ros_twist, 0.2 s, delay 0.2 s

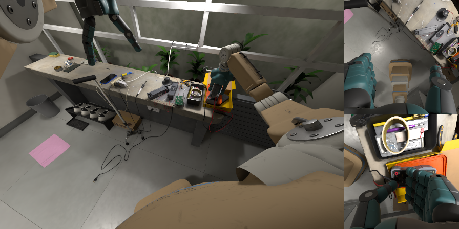R 534 -564 120, 5 -7 -100, 59 -80 9, 22, tips 0 -26 180, 43 22 184, 14 22 184, -14 22 184, -43 22 184. L 660 -33 434, 1 0 -100, 0 -100 0, 156, tips 0 97 180, 43 -93 183, 14 -93 183, -14 -93 183, -43 -93 183. Camera 101 -38 635, 57 -26 -78, -42 -91 0

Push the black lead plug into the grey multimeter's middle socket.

right_twist: {linear: {x: -0.006, y: 0.003, z: -0.004}, angular: {x: 0.00, y: 0.00, z: 0.00}}
right_gripper: {position: 0.022}
right_thumb: {thumb_x: 0.000, thumb_y: 0.000, thumb_z: 0.000}
right_index: {index_x: 0.000, index_y: 0.000, index_z: 0.000}
right_middle: {middle_x: 0.000, middle_y: 0.000, middle_z: 0.000}
right_ring: {ring_x: 0.000, ring_y: 0.000, ring_z: 0.000}
right_little: {little_x: 0.000, little_y: 0.000, little_z: 0.000}
left_twist: {linear: {x: 0.000, y: 0.000, z: 0.000}, angular: {x: 0.00, y: 0.00, z: 0.00}}
left_gripper: {position: 0.156}
left_thumb: {thumb_x: 0.000, thumb_y: 0.000, thumb_z: 0.000}
left_index: {index_x: 0.000, index_y: 0.000, index_z: 0.000}
left_middle: {middle_x: 0.000, middle_y: 0.000, middle_z: 0.000}
left_ring: {ring_x: 0.000, ring_y: 0.000, ring_z: 0.000}
left_little: {little_x: 0.000, little_y: 0.000, little_z: 0.000}
